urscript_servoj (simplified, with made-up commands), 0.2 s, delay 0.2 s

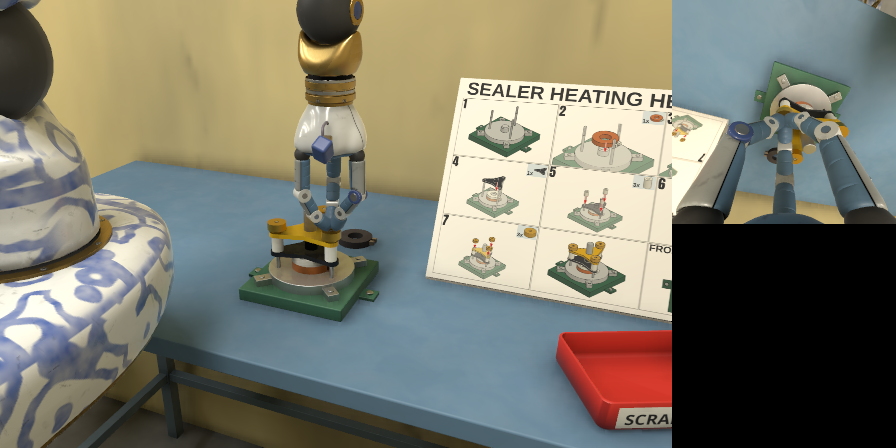R joints 60 27 31 129 -27 31 -85, 354 -189 119, 0 0 -100, 22 98 -1, 0, tips 0 -7 147, 7 4 147, -6 5 147. Torso joints 585. Base. Camera -280 -458 404, 85 35 -39, 38 -92 0
servoj([1.0451, 0.4642, 0.5412, 2.2510, -0.4794, 0.5367, -1.4814])
rq_move(255)
set_thumb([0.000, -0.007, 0.147])
set_index([0.007, 0.004, 0.147])
set_middle([-0.006, 0.005, 0.147])
set_torso([0.585])
set_base([0.000, 0.000, 0.0000])

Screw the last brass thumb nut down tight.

servoj([1.2021, 0.5273, 0.7284, 2.2529, -0.6676, 0.5806, -2.1503])
set_thumb([0.000, -0.002, 0.145])
set_index([0.001, 0.001, 0.144])
set_middle([-0.001, 0.001, 0.144])
